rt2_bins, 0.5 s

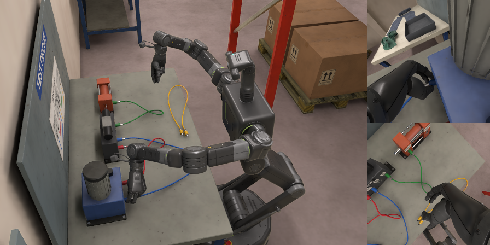R 389 -356 1113, 4 69 -72, 19 -72 -67, 31, tips 15 24 124, 24 70 126, 6 70 125, -10 40 66, -21 39 59. L 615 225 905, 27 1 -96, 6 -100 0, 9, tips 14 -35 124, 27 -60 126, 7 -58 125, -10 -43 56, -22 -42 51. Base. Camera 601 1240 2264, -16 -72 -67, -98 21 1

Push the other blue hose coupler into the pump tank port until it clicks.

0 124 130 116 117 126 146 173 128 128 128 128 128 128 128 128 128 128 128 128 128 128 128 128 128 129 128 128 129 255 121 160 146 134 108 137 129 112 137 128 128 128 128 128 128 128 128 128
